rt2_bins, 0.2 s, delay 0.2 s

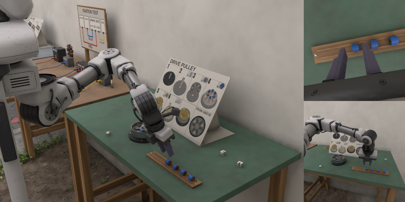R 618 -192 69, 37 7 -93, 15 -99 -1, 29. Base. Camera 104 -1110 676, 42 83 -37, 89 -46 -4

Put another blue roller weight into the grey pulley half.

0 128 128 127 128 128 128 187 128 128 128
